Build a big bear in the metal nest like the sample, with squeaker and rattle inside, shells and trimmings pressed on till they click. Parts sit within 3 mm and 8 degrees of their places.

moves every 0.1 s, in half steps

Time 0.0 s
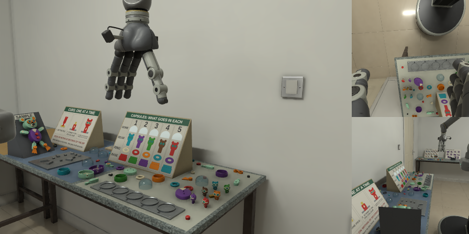C509 R476510439500600500429500570152t500408676i530590678m500590678r470590678e385405431

hold
Ri500503499r500503499
Ri500513494r500513494
Ri500520490r500520490
Ri500527483r500527483
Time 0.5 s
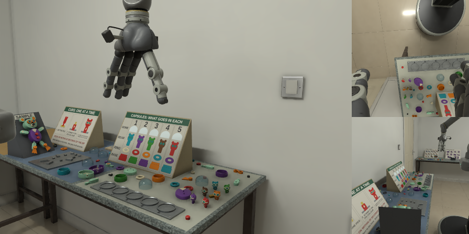C509 R476510439500600500429500570152t500408676i530606671m500590678r470606671e385405431

Ri500521485r500521485
Ri500513489r500513489
Ri500507494r500507494
hold
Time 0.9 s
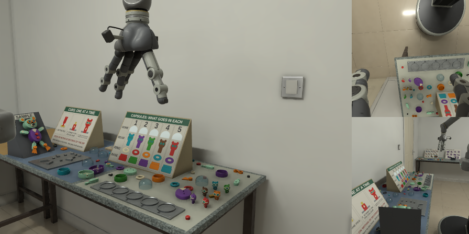C509 R476510439500600500429500570152t500407676i530623658m500590678r470623658e385405431

Rt500501500m500499500
R497500504500504500500t500509500m500491500
R494502511500508500500t500512500m500488500
R486510524500516500500t500511499m500489499
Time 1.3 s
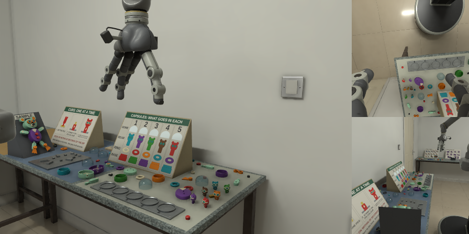C509 R476510440500600500431500573143t500415677i530625657m500581679r470625657e384405431

R478522537500524500500t500509499m500490499
R471532550500534500500t500507500m500489500
R465540563500544500500t500507500m500488500
R460546568500546500500t500507500m500488500
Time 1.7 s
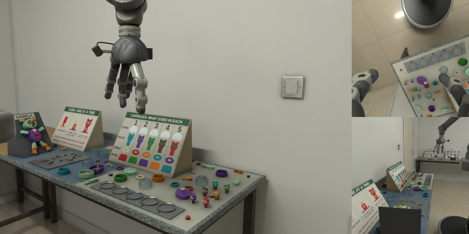C509 R470517451500600500453500588119t500425676i530625657m500567678r470625657e383404435

R458546570500546500500t500507500m500488500
R460546568500548500500t500508500m500488500
R462546567502548500500t500508499m500488500
R462546569502548500500t500509500m500488497
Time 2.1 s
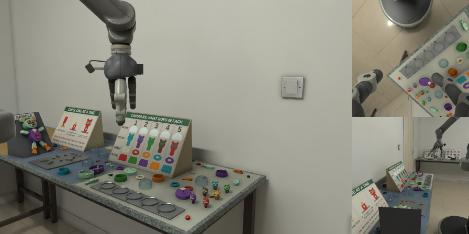C509 R460528467500600499488501599096t500433676i530625657m500553678r470625657e383404439

R460546568502548498500t500509500m500488491
R460546568502548498500t500510500m500487485
R460546568500548500500t500510500m500488486
R460548568500548500500t500510500m500496493
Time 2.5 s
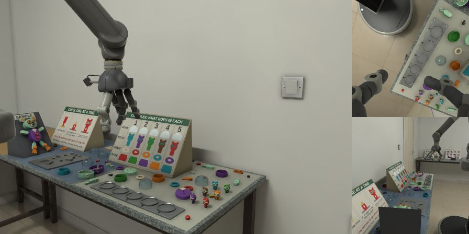C509 R450540484500600499529501596065t500445676i530625657m500534662r470625657e388405443

R460548568502548500500t500510495m500497496
R460546568502548500500t500512489e535514522
R460546568502548498500t500512485m500498499e536514528
R462546567502548498500t500512487e532516538
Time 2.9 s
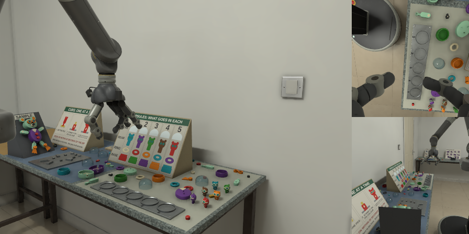C509 R441551499500600500562500578048t500461664i530625657m500532660r470625657e396408449

R460546568500548500500t500510497i500497503m500490497r500497503
R460546568500548500500t500496503i500500501m500499500r500500501
R460546568502548498500t500498499m500502501
R460546568502548498500t500499496
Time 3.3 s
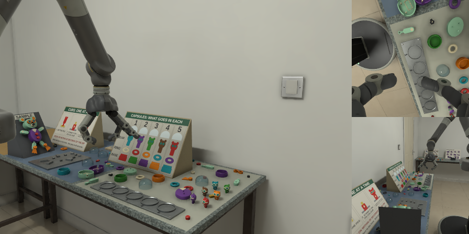C509 R432561514500600499587500550043t500464661i530624658m500530660r470624658e402413461

R460546568502548500500t500503496
R460546568500548500500t500505499i500499501m500490496r500499501
R460546568500548500500t500511497i500495504m500479490r500495504
R460546568502548498500t500503499i500501499m500499500r500501499
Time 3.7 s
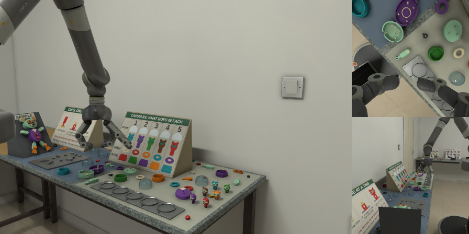C509 R423572530499600499599501514024t500471657i530621661m500518654r470621661e404419478

R460546566502548498500t500497500m500510504
R460546566500546498500t500495501
R460546568500546500500
R469536552502536500500i500501499r500501499e489530551
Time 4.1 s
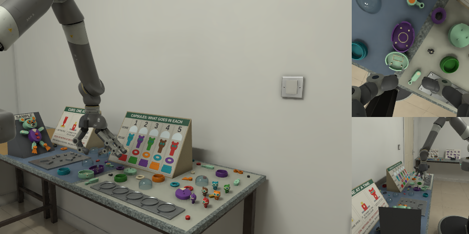C509 R416581543500600499598500482040t500467658i530624658m500530660r470624658e400427496

R485518526502518498500e496514524
R494510513502510498500e496508513
R491512517502512500500
R484524524500516500500
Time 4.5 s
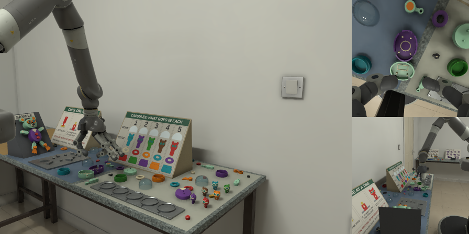C509 R412586549500600500595500468041t500466658i530625657m500531660r470625657e399430501

R483536528500520500500
R488532522500516500500
R494514509
hold
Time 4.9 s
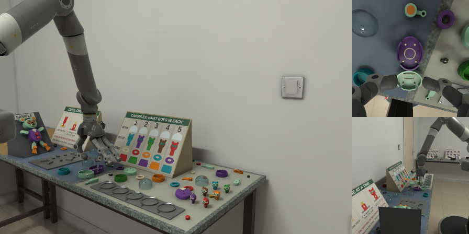C509 R410591553500600499591500459041t500466658i530625657m500531660r470625657e398435507

hold
R500502500
R500514500
R498526498
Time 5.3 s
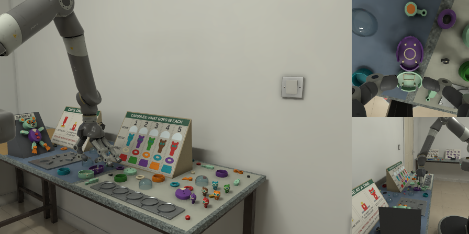C509 R410592553500600500592500460041t500466658i530625657m500531660r470625657e398436508

R499534496500498500500
R498536498
R498532500
R500524500
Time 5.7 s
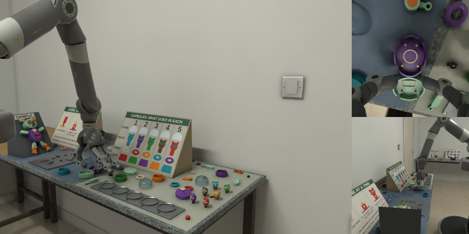C509 R409600552500600499592500461041t500466658i530625657m500531660r470625657e399441512

R500516500
R500510500
hold
hold
Rt500506500m500496500
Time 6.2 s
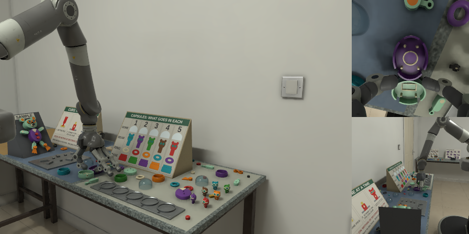C509 R410602552500600500592500461041t500466658i530625657m500531660r470625657e399443513

Rt500507500m500495500
Rm500495500
Rt500504500m500495500
Rm500495500
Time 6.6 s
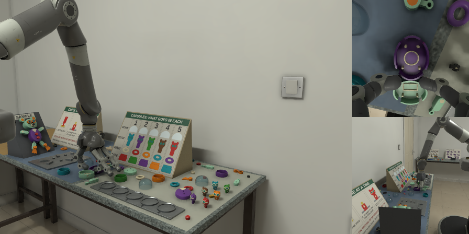C509 R410602552500600500592500461030t500472658i530625657m500526660r470625657e399443513

Rt500502500m500495500
Rt500499499i500498502m500498499r500498502
Ri500494505m500497498r500494505
Rt500502498m500496498
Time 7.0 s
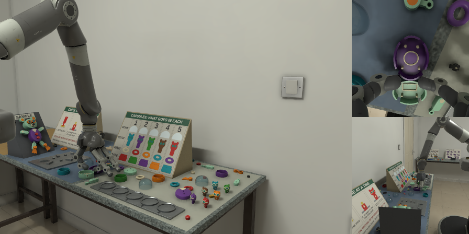C509 R410602552500600500592500460029t500472658i530621660m500524660r470621660e399443513

R500498500i500495504r500495504
R500496500i500494505r500494505
R500494498i500493505r500493505
R500492498i500495503r500495503
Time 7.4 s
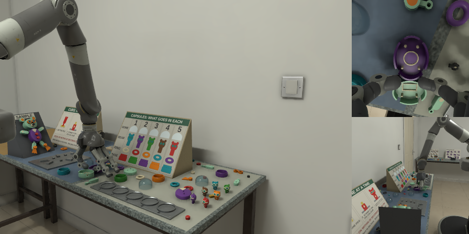C509 R410601552500600500592500460029t500472658i530613666m500524660r470613666e399442513

R500484500
R500478500i500498501r500498501
R500476500
R500476500
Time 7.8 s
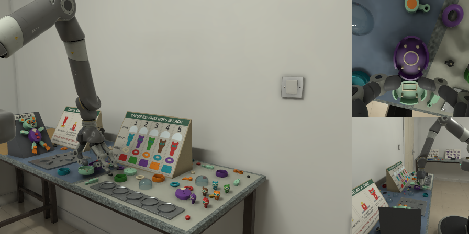C509 R410597552500600500592500460029t500472658i530611667m500524660r470611667e398439510

R500482500
R500486500
hold
R500498500
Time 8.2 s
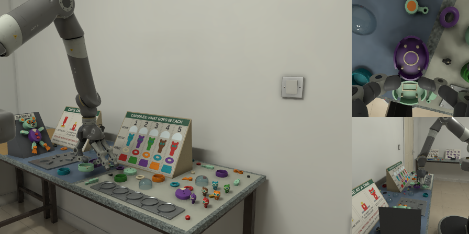C509 R410594552500600500592500460029t500472658i530611667m500524660r470611667e398437509

hold
hold
R498486502500496500500
R495474505502490500500
R487470514502480500500
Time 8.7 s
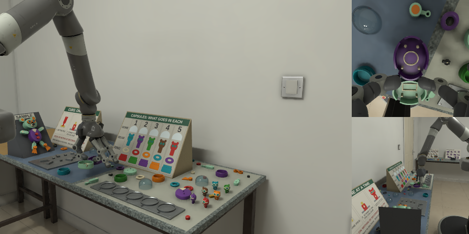C509 R409590553500600500594500466029t500472658i530611667m500524660r470611667e397435507

R480474521500468500500
R472482532498454500500
R467488537498444500500e501506504
R465494539500442500500e505510507
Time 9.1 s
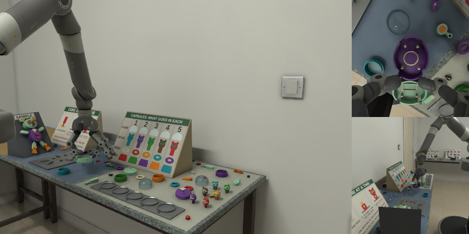C509 R402587560500600500600500503029t500472658i530611667m500524660r470611667e396434507

R467498539502444500500e502512511
R465500539500444500500e502514514
R465500539500442500500
R465500539500442500500
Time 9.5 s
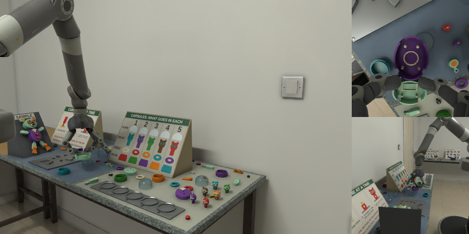C509 R395587568500600500591500541029t500472658i530611667m500524660r470611667e397438510

R465500537500444500500
R465498539502444500500
R465500539502442500500
R467500537500442500500
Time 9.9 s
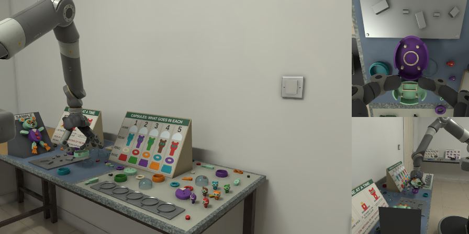C509 R386587578500600500560500580029t500472658i530611667m500524660r470611667e396442514

R465500539500442500500
R465500539500444500500
R465500539500444500500
R465498539500442500500
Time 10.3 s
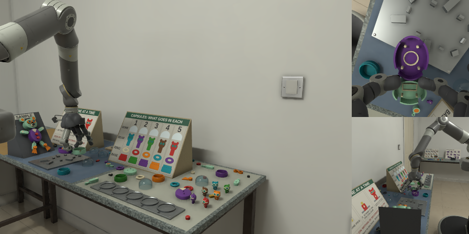C509 R379587586500600500519500598029t500472658i530611667m500524660r470611667e396447518

R465500537500442500500e501528518
R465500539502442500500e499530518
R467500539502444500500e493528519
R465500539500444500500e490528521
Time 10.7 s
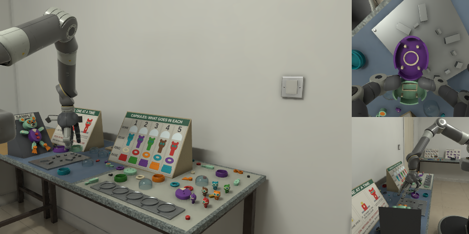C509 R371587595500600500474500597029t500472658i530611667m500524660r470611667e395454522

R465500539500442498500e488530522
R465504537502442498500
R468506535502446500500
R478504523500464500500
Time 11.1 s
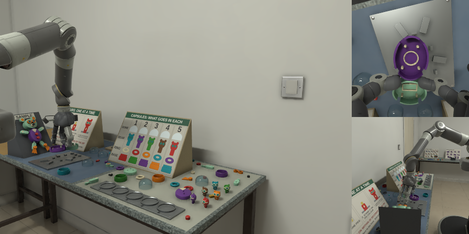C509 R363588603500600501437500577029t500472658i530611667m500524660r470611667e392460527

R490504510500484500500
R492506509502488500500
R490512510500482500500
R487530514500478500500
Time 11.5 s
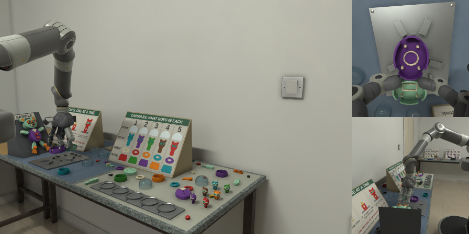C509 R361590606500600500427500569029t500472658i530611667m500524660r470611667e391464529

R487544516500478500500
R492532509500486500500
hold
hold
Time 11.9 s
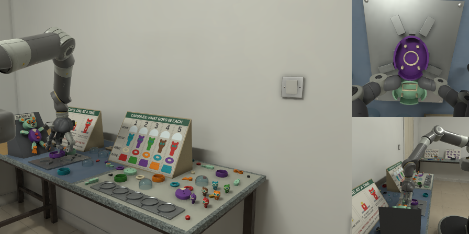C509 R360596607500600500422500562029t500472658i530611667m500524660r470611667e389470532

hold
R502502500
R502504502
R502504502
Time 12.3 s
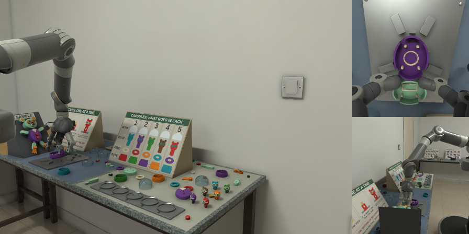C509 R360596607500600501422500562029t500472658i530611667m500524660r470611667e389470532

R500504500
R500506500
R500506500
R500506500
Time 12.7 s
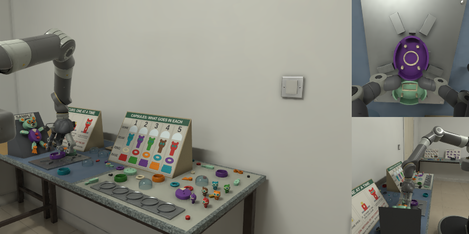C509 R360597608500600500422500562029t500472658i530611667m500524660r470611667e389471532

R500508498
R500508498
R500508500
R500508500
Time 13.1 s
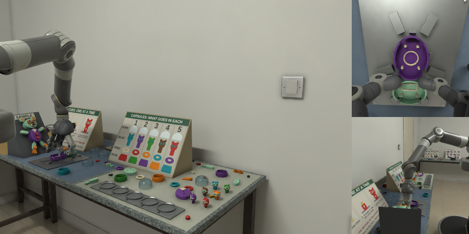C509 R360600607500600500422500562029t500472658i530611667m500524660r470611667e389472533

R500506500
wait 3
Rt500501500m500498499
Rt500500499m500499500
Rt500498500m500502500
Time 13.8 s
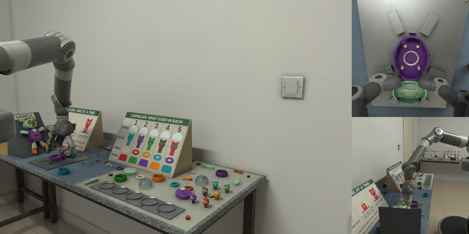C509 R360600607500600500422500562029t500472658i530611667m500524660r470611667e389473533

Rt500497500m500503500
Rt500495500m500505500
Ri500506496m500506500r500506496
R500500500i500510493m500504500r500510493
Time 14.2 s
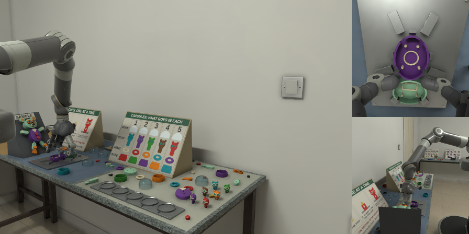C509 R360600607500600500422500562039t500468657i530614665m500529660r470614665e389473533

Ri500511492r500511492
Ri500508494r500508494
hold
Ri500502498r500502498
hold
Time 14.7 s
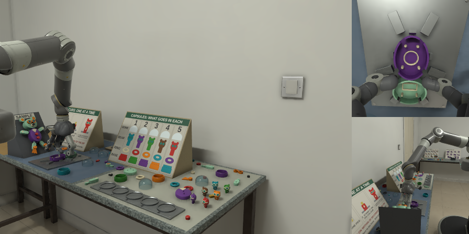C509 R360600608500600500422500562041t500466657i530623658m500531660r470623658e389473533

Rr500502498
Ri500503497
hold
R500492500
R500480500
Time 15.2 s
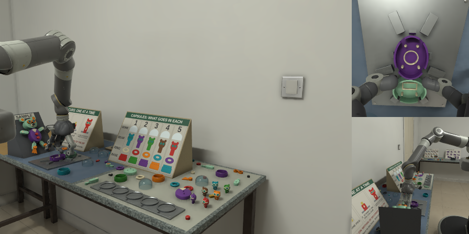C509 R360599608500600501422500562041t500466657i530622659m500531660r470623659e389472533

R508468491t500506501i500503497m500495500r500502498
R516462476
R532468457t500505500m500495500
R549478435t500504500i500503497m500496500e547450459
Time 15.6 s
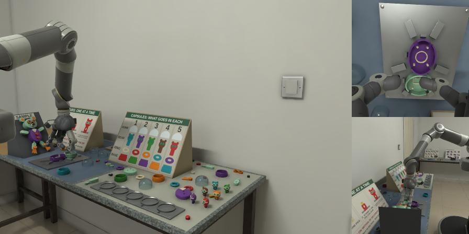C509 R365592601501600501422500562030t500472658i530621660m500526660r470622660e393464528

R562488421e555452452
R563492415t500499500m500499500e551456452
R561496417498502500500t500502498i500502498m500494497r500502498
R561496417t500502500i500504496m500499500r500503497
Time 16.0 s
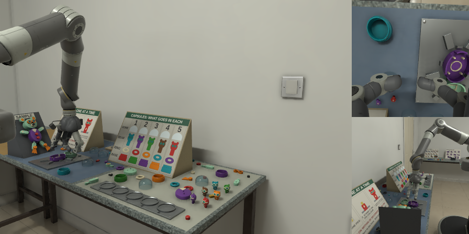C509 R379590582501600501422500563024t500473658i530620661m500521659r470621660e404453517

R563496417t500503498i500503497m500495498r500502498
R565498418t500501500i500505496m500502501r500505496
R562498419498502502500
R560496419r500503497e538472444
